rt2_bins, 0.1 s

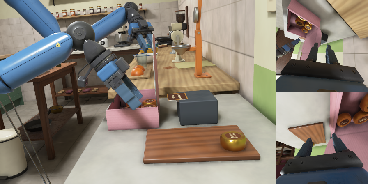R 543 -165 105, 57 -8 -82, 12 99 -1, 67. L 627 194 214, 26 -66 -71, 93 37 0, 29. Base. Camera 527 -826 293, 3 97 -25, 99 -6 -9

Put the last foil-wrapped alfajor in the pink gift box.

0 137 112 125 128 129 128 73 128 128 128 128 128 128 177 128 128 128
